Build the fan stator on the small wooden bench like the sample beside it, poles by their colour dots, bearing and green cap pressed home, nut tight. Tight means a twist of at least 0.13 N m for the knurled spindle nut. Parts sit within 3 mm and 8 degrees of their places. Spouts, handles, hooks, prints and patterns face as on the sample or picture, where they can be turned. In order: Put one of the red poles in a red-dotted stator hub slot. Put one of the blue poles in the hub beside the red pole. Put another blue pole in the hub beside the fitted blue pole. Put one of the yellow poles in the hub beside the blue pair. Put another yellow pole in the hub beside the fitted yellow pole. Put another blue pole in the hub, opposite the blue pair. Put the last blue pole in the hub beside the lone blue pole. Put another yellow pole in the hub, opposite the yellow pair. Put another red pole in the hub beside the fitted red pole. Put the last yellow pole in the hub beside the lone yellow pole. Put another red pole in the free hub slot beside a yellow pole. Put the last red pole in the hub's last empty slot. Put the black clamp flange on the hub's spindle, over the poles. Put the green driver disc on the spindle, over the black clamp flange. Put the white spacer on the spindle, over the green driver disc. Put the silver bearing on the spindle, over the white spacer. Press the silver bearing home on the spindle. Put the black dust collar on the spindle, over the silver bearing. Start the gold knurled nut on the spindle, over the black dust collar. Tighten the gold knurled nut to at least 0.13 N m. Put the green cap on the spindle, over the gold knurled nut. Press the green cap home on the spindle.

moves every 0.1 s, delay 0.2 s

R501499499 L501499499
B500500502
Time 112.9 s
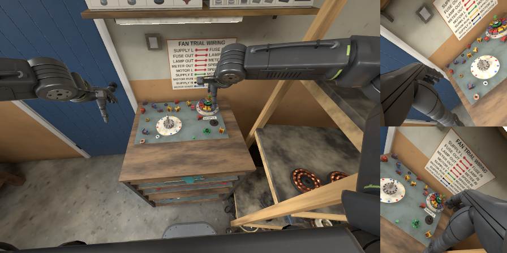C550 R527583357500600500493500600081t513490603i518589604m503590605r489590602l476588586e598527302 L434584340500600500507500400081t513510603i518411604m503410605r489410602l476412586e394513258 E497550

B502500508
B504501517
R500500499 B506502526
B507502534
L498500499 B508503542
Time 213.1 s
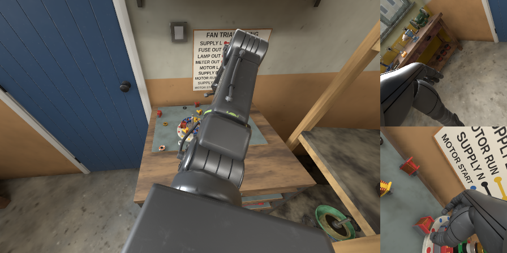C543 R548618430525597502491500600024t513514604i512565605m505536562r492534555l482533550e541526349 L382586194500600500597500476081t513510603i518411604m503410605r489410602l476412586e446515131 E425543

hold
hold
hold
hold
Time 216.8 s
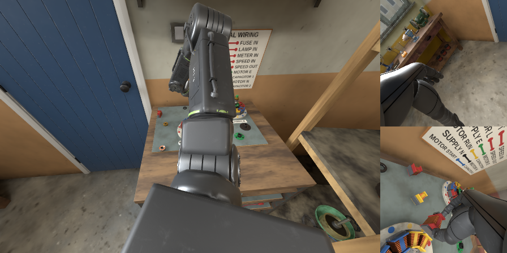C543 R512609405518597482572499570014t513521604i513558605m506537553r492535547l482535543e515515348 L382586195500600500597500476081t513510603i518411604m503410605r489410602l476412586e447515131 E425543

R468502463499525500500e471500497
R474506463500524501500e473500497
R481510466500520501500
R490512473499514501500
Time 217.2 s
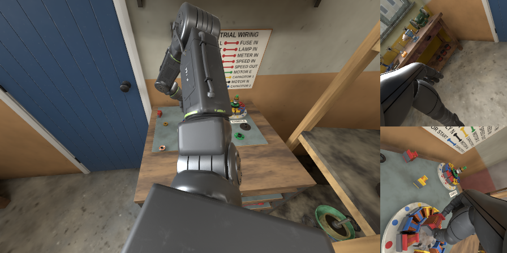C543 R501609394513597478588499548014t513521604i513558605m506537553r492535547l482535543e508515348 L382586194500600500597500476081t513510603i518411604m503410605r489410602l476412586e447515131 E425543

R497512483499508501500
R500509491
hold
hold
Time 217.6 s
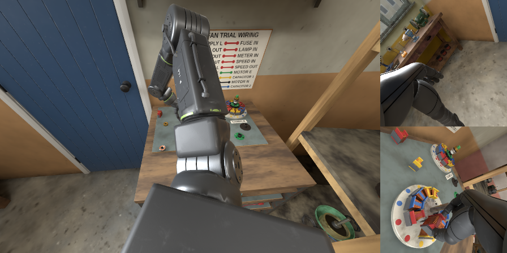C543 R496612385508597476595500531014t513521604i513558605m506537553r492535547l482535543e504515347 L382586195500600500597500476081t513510603i518411604m503410605r489410602l476412586e447515131 E425543

hold
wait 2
R501501499
R501504500
R501506500
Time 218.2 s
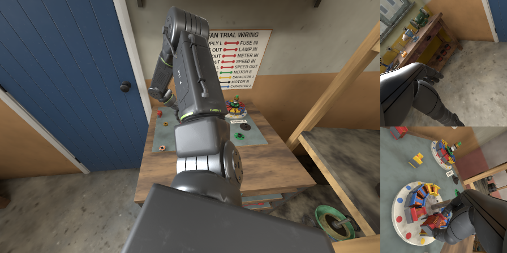C543 R496614384508597475595500530014t513521604i513558605m506537553r492535547l482535543e503516348 L382586194500600500597500476081t513510603i518411604m503410605r489410602l476412586e447515131 E425543

R501506500
R500506499
R500505499
R501505499
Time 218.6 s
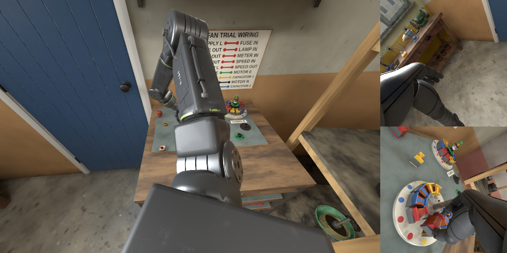C543 R496616384508597475595500530014t513521604i513558605m506537553r492535547l482535543e503517348 L382586194500600500597500476081t513510603i518411604m503410605r489410602l476412586e447515131 E425543

R501505499
R502505499
R502504499
R502504500
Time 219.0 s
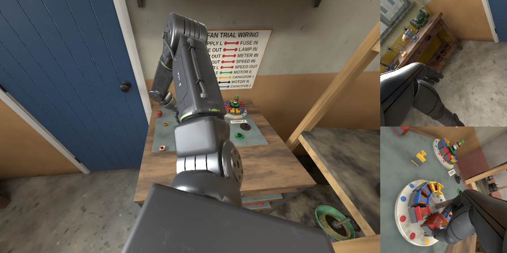C543 R496618384508597475595500530014t513521604i513558605m506537553r492535547l482535543e503519349 L382586194500600500597500476081t513510603i518411604m503410605r489410602l476412586e447515131 E425543

R501505499
R501506499
R501506499
R501506499
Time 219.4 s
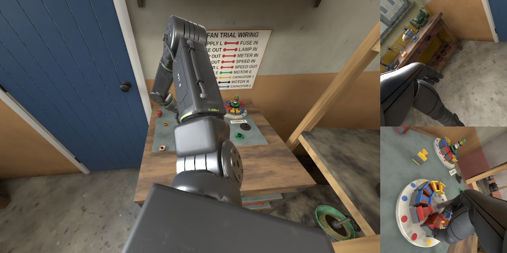C543 R496620384508597475595500530014t513521604i513558605m506537553r492535547l482535543e503520350 L382586194500600500597500476081t513510603i518411604m503410605r489410602l476412586e447515131 E425543

R501506499
R501506499
R501506499t501506499i501495499r500501500
R501505499t500502500i500498500
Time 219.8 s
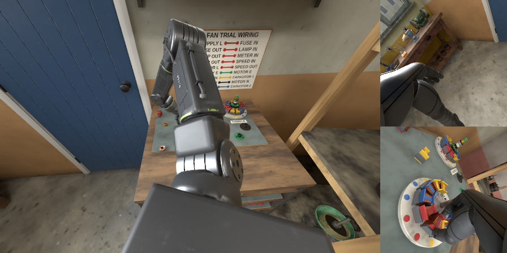C543 R496622384508597475595500530014t513521604i513558605m506537553r492535547l482535543e502522351 L382586194500600500597500476081t513510603i518411604m503410605r489410602l476412586e447515131 E425543

Rt500499500i500501500r500499500
R501501499t500499500i500501500r500499500
Rt500498500i500502500
Rt500498500i500502500
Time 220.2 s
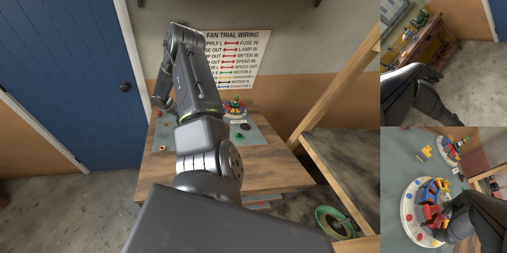C543 R496624384508597475595500530015t513520604i513559605m506537553r492536547l482535543e502523351 L382586194500600500597500476081t513510603i518411604m503410605r489410602l476412586e447515131 E425543

Rt500498500
Rt500498500m500499503r500500503l500499503
Ri500501500m500500505r500499503
R500496499m500500505r500499506l501499505
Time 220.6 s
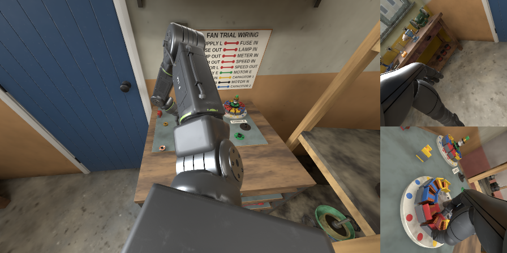C543 R496624384507597475595500530019t513518604i513561605m506537553r492535547l482535543e502523351 L382586195500600500597500476081t513510603i518411604m503410605r489410602l476412586e447515131 E425543

R500489500t500499500m500500505
R502482504502499500500m500500504l500500502
R505478510505497501500m500500503r500500502l500500501e502484492
R511478520509495503500t500497500i500503500l500500501e505482491
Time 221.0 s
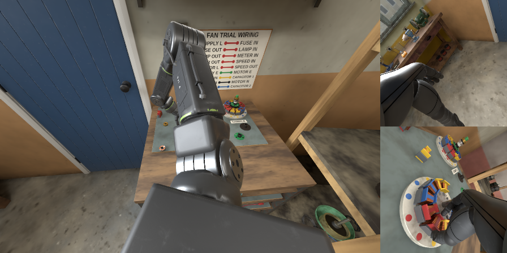C543 R496622384507597475595500530020t513517604i512562605m506537560r492534553l482534548e502523351 L382586194500600500597500476081t513510603i518411604m503410605r489410602l476412586e447515131 E425543

R519480532513492504500l500499502e508482491
R526484541516490506500e513486494
R532488548518489507500e515490496
R536492551519488508500e516495499
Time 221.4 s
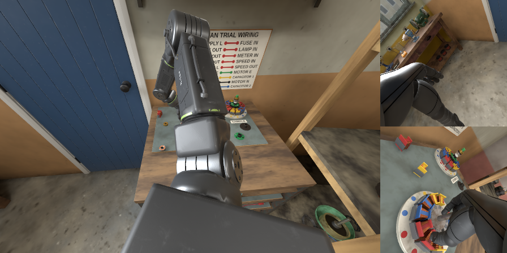C543 R500616392505599485593500536024t513514604i512565605m506537562r492534555l482533550e504517349 L382586195500600500597500476081t513510603i518411604m503410605r489410602l476412586e447515131 E425543

R538496552519488509500e516499501
R538499550518488509500e515504504
R535502546517488509500
R530506539514490507500
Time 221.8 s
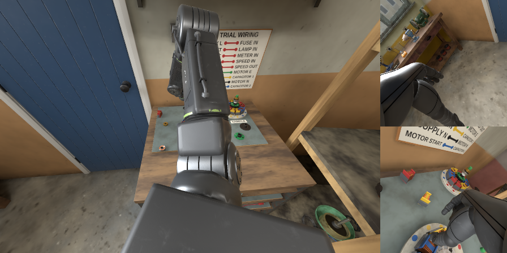C543 R510614409497600505588501547024t513514604i512565605m506537562r492534555l482533550e509515348 L382586195500600500597500476081t513510603i518411604m503410605r489410602l476412586e447515131 E425543

R524511530511492506500
R517513521508495504500
R511513512
R505510505
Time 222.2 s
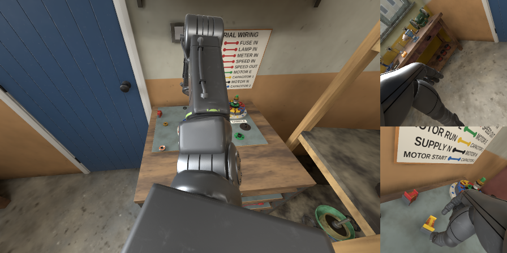C543 R518616423487597518582500557025t513514604i512565605m506537562r492534555l482533550e514518350 L382586195500600500597500476081t513510603i518411604m503410605r489410602l476412586e447515131 E425543

R503506501
R501502499
hold
hold
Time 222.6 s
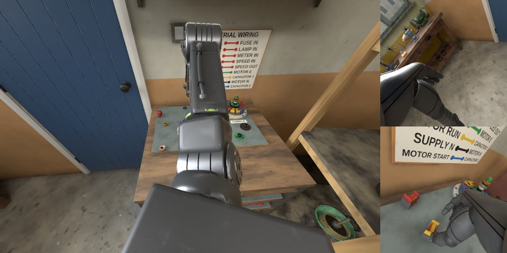C543 R520619425485597521582500558025t513514604i512565605m506537562r492534555l482533550e514522352 L382586194500600500597500476081t513510603i518411604m503410605r489410602l476412586e447515131 E425543

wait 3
R500499499
hold
hold
R500507499500498500500
R500514499500495500500
R500519500500494501500
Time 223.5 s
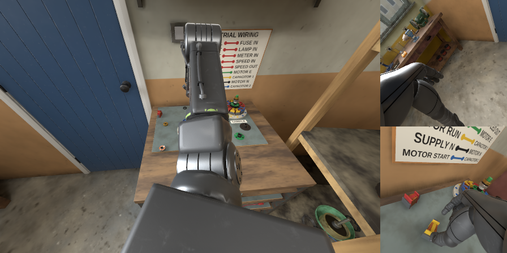C543 R520619425485597521582500558025t513514604i512565605m506537562r492534555l482533550e514522352 L382586195500600500597500476081t513510603i518411604m503410605r489410602l476412586e447515131 E425543

R501518500500495500500e496513505
R501513500
R501509499t500504500i500497500
Rt500509500i500492500
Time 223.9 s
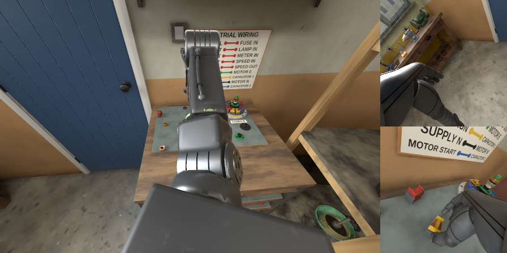C543 R520625425484597520578500562025t513514604i512565605m506537562r492534555l482533550e513525353 L382586194500600500597500476081t513510603i518411604m503410605r489410602l476412586e447515131 E425543

R501502499t500506500
Rt500505499l501500499
R501500499t500507498i501493498m500500497r500500498l501500498
hold
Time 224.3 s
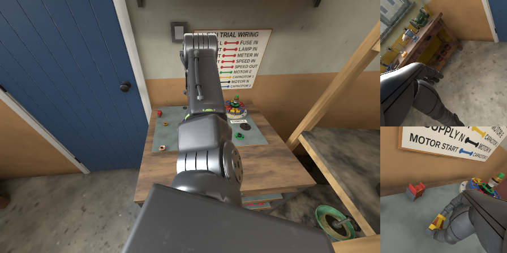C543 R520627425484597520578500563015t513520604i512559605m506537562r492534555l482533550e513527354 L382586195500600500597500476081t513510603i518411604m503410605r489410602l476412586e447515131 E425543

Rt501509498i501492498r500500497l501500498
Rm500500497l500500498
Rt501508499r499500498l500500498
R501496499m500500497r499500498l500500498
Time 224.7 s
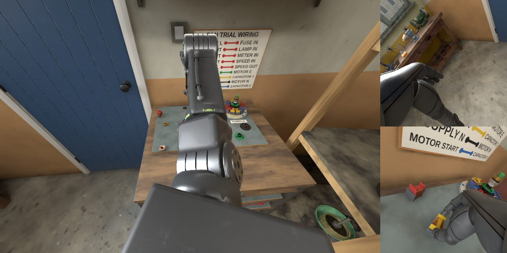C543 R520627425484597520578500563014t513521604i513558605m506537559r492534552l483533548e513527354 L382586195500600500597500476081t513510603i518411604m503410605r489410602l476412586e447515131 E425543

R501489498
R501481494501497501500m500500498r500500498l500501498
R501472486501493501500
R503467473500489500500m500500498r500501498l500501498e506462481
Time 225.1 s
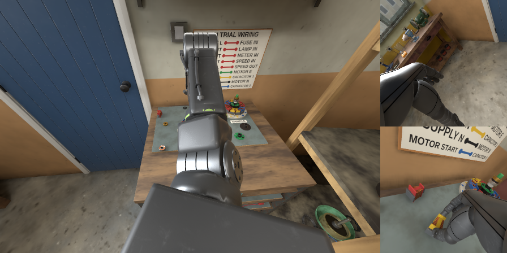C543 R520626425484597520578500563013t513521604i513558605m506537556r492533550l482533545e513527354 L382586194500600500597500476081t513510603i518411604m503410605r489410602l476412586e447515131 E425543

R503466458499485500500e533455474
R503469446499482500500e559457469
R502475438500480500500e575465464
R499480434500479501500m500501499r500501499l500501499e579476461
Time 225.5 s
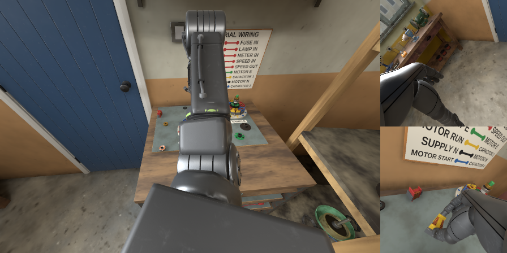C543 R521616417482597518569500572013t513521604i513558605m506537554r492534548l482534543e515516349 L382586194500600500597500476081t513510603i518411604m503410605r489410602l476412586e447515131 E425543

R495485432500478501500e577487459
R490489432500479501500e572497460
R485493434500479500500e560503465
R479498441499480500500e541505475
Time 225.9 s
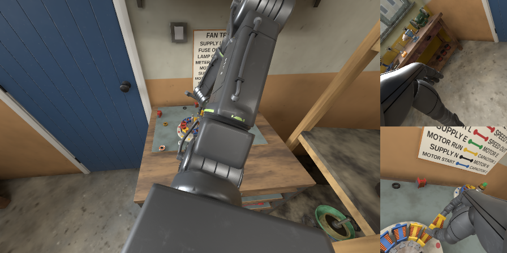C543 R520609396478596514551500586014t513521604i513558605m506538553r492535547l482535543e539506337 L382586195500600500597500476081t513510603i518411604m503410605r489410602l476412586e447515131 E425543

R474502452499482500500
R471507466499485500500
R470510481500488500500
R475512492500491500500
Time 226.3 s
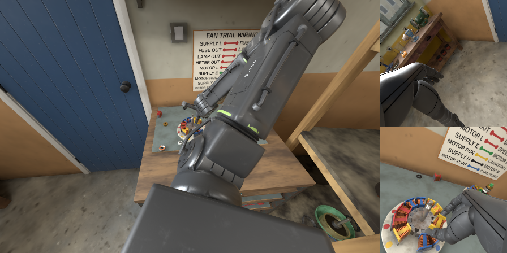C543 R514609378475597509532500595014t513521604i513558605m506538553r492535547l482535542e555507328 L382586195500600500597500476081t513510603i518411604m503410605r489410602l476412586e446515132 E425543

R483512498
R492509501
R497505500
hold
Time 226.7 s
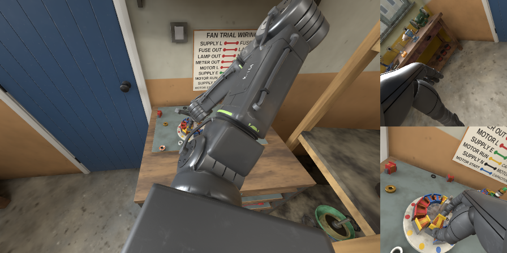C543 R506613374475597506523500597014t513521604i513558605m506538553r492535547l482535542e556512332 L382586195500600500597500476081t513510603i518411604m503410605r489410602l476412586e447515132 E425543

hold
hold
hold
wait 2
R502499500
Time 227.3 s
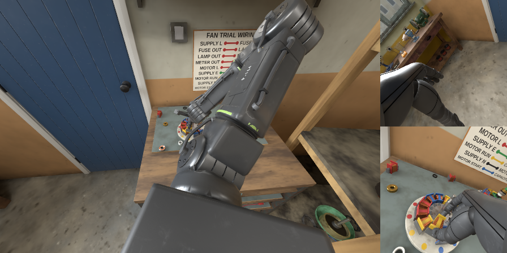C543 R505614375475597506522500597014t513521604i513558605m506538553r492535547l482535542e555513334 L382586195500600500597500476081t513510603i518411604m503410605r489410602l476412586e447515132 E425543

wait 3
R501500499
R502502499
R503504500500499500500
R503505500
R502506500
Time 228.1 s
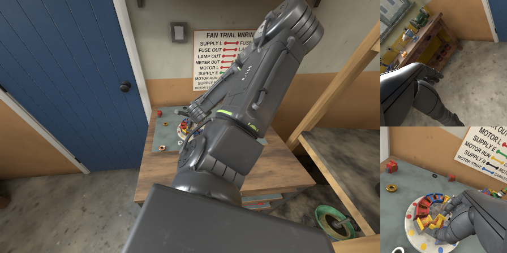C543 R506614375475597506523500597014t513521604i513558605m506538553r492535547l482535542e555513334 L382586195500600500597500476081t513510603i518411604m503410605r489410602l476412586e447515132 E425543

R501506499
R501506499
R501506499
R501505499
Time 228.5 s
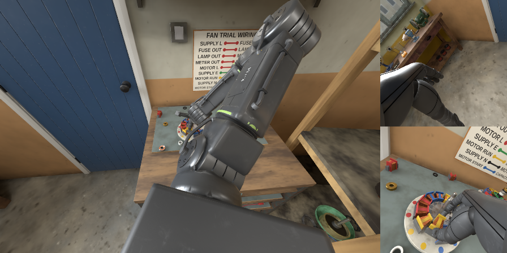C543 R506616375475597506522500598014t513521604i513558605m506538553r492535547l482535542e556515335 L382586195500600500597500476081t513510603i518411604m503410605r489410602l476412586e447515132 E425543

R501505500
R501504500
R501505500
R501505500
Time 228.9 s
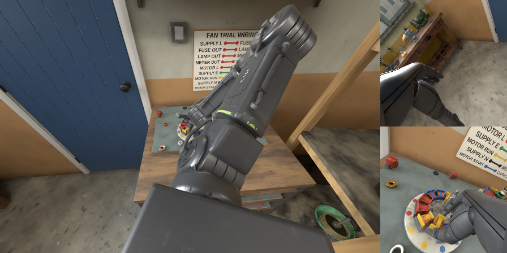C543 R506618375475597506522500598014t513521604i513558605m506538553r492535547l482535542e556517336 L382586195500600500597500476081t513510603i518411604m503410605r489410602l476412586e447515132 E425543

R501506499
R501506499
R501506499
R501506500
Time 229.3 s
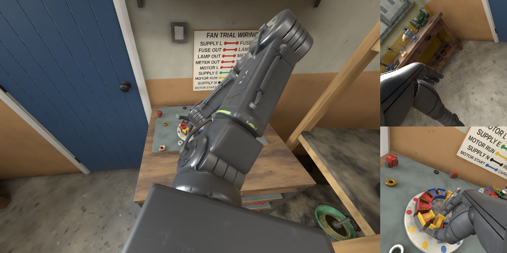C543 R506620375475597506522500598014t513521604i513558605m506538553r492535547l482535542e556519338 L382586195500600500597500476081t513510603i518411604m503410605r489410602l476412586e447515132 E425543

R501507499
R501507499t500507498i501494499r500501500
R501505499t500503500i500498500
R501503499t500499500i500501500r500499500
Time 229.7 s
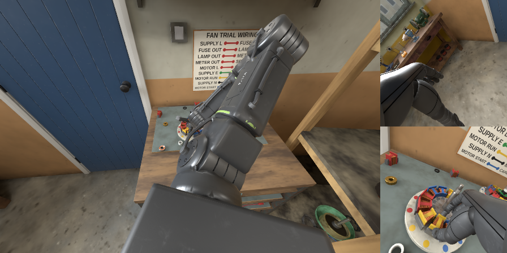C543 R506623375475597506522500598014t513521604i513558605m506538553r492535547l482535542e555521339 L382586195500600500597500476081t513510603i518411604m503410605r489410602l476412586e447515132 E425543

Rr500499500
Rt500498500i500502500
Rt500497500i500502500
Ri500502500
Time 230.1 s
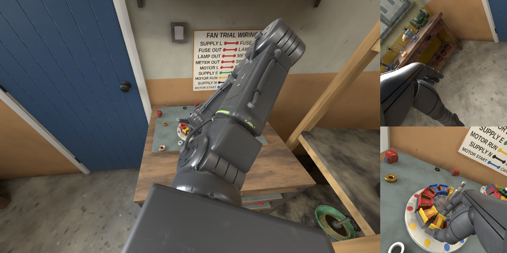C543 R506624375475597506522500598017t513519604i512561605m506538553r492535547l482535542e555522340 L382586195500600500597500476081t513510603i518411604m503410605r489410602l476412586e447515132 E425543

Rt500497500i500501500m500499502r500500502l500500501
Rm500499506r500499503l500499502
R500497499m500498506r500499506l501498505
R498492498m500499506l500499503
R493486497m500500504
R484481498500499500500i500501500r500500502l500500501
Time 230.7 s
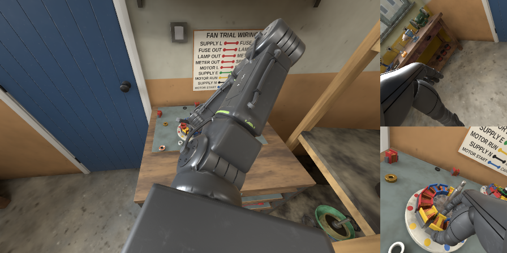C543 R506624375475597506522500598020t513516604i512562605m506536558r492534551l482534545e555522340 L382586195500600500597500476081t513510603i518411604m503410605r489410602l476412586e447515132 E425543

R474479504500498500500t500497500i500503500r500500502e488489502
R463480514500497500500m499500501l500500501e481495509
R455484525500497500500t500498500l500500501
R451488534500497501500l500500501
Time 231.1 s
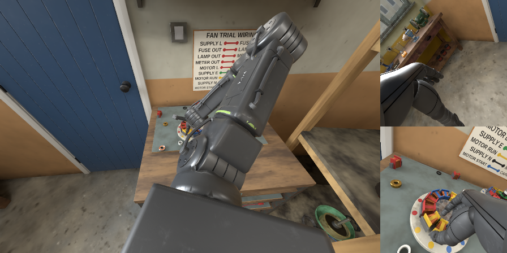C543 R502619375475597506521500598021t512516604i512563605m506536561r492534554l482533547e554519339 L382586195500600500597500476081t513510603i518411604m503410605r489410602l476412586e446515132 E425543

R451491541500496501500l501499502
R453493545500496501500
R455494548500496501500
R457496550500496501500
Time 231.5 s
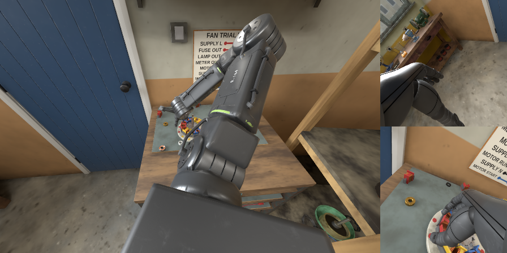C543 R487615384475597504517500598024t512514604i512565605m505536562r492534555l482533549e547521345 L382586195500600500597500476081t513510603i518411604m503410605r489410602l476412586e447515132 E425543

R458498551501496501500
R460500552501496500500
R463502550501497500500
R467504546501497501500
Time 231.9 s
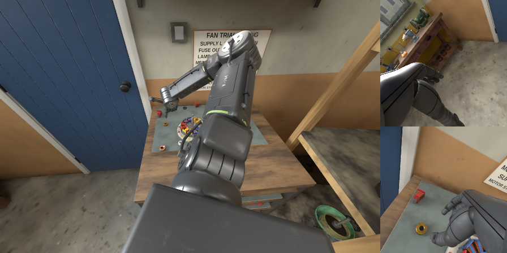C543 R472613400475597502513501599024t512514604i512565605m505536562r492534555l482532550e539530352 L382586195500600500597500476081t513510603i518411604m503410605r489410602l476412586e447515131 E425543

R474508539501498501500
R481511531501498501500
R488513521
R494513512
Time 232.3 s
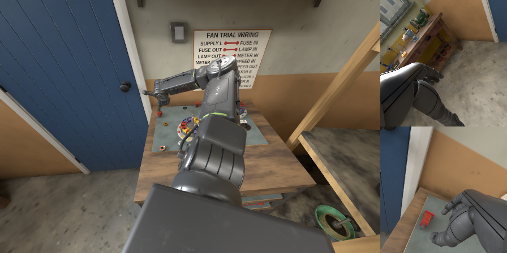C543 R460615415474597501509501600024t512514604i512565605m505536562r492534555l482532550e532546357 L382586194500600500597500476081t513510603i518411604m503410605r489410602l476412586e447515131 E425543

R498510505
hold
hold
hold
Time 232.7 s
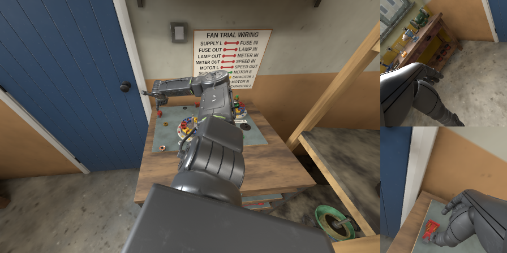C543 R457619421474597501508501600024t512514604i512565605m505536562r492534555l482532550e529555358 L382586194500600500597500476081t513510603i518411604m503410605r489410602l476412586e447515131 E425543

hold
R500507498500498500500
R499514497500496500500
R498519497500495500500
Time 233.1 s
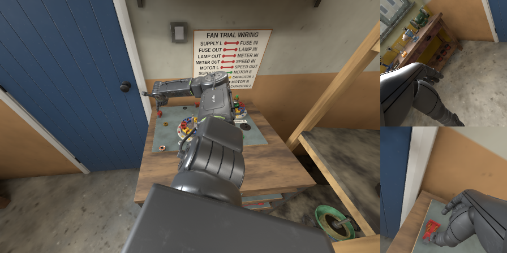C543 R456620421474597502508500600024t512514604i512565605m505536562r492534555l482532550e529556359 L382586194500600500597500476081t513510603i518411604m503410605r489410602l476412586e447515131 E425543

R498517498501495500500
R499513499
R500509499t500503500i500498500
R501505499t500509500i500492500
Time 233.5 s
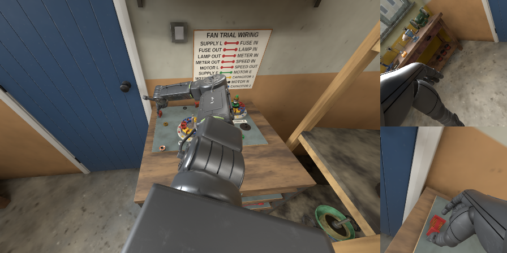C543 R456625420474597501503500600024t512514604i512565605m505536562r492534555l482532550e528558359 L382586194500600500597500476081t513510603i518411604m503410605r489410602l476412586e447515131 E425543

Rt500507500
Rt501505499i501495499m500501499r500500499l500501500
Rt501508498i501492498m501500497r500500497l500500498
hold
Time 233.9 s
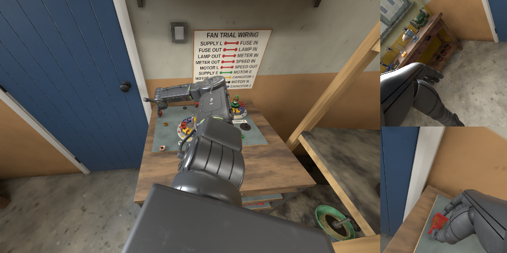C543 R456627420474597501502500600015t513520604i513559605m505536562r492534555l482533550e528560359 L382586194500600500597500476081t513510603i518411604m503410605r489410602l476412586e447515131 E425543

Rm500500497l501500498
Rt500507499i501493499m500500497r500500498l501501498
Rr500500498
Rt500508499i501492499m500500497r500500498l500500498
hold
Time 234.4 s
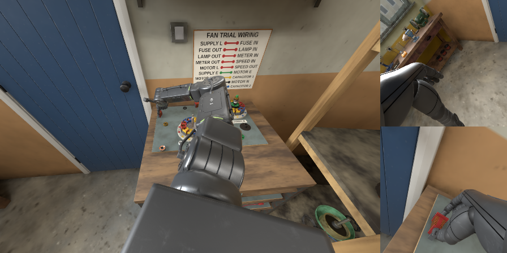C543 R456628420474597501502500600013t513521604i513558605m505536558r492534552l483533547e528560359 L382586194500600500597500476081t513510603i518411604m503410605r489410602l476412586e447515131 E425543

R500499498t501509498m500500498r500500498l500500498
hold
Rm500501498r500501498
hold
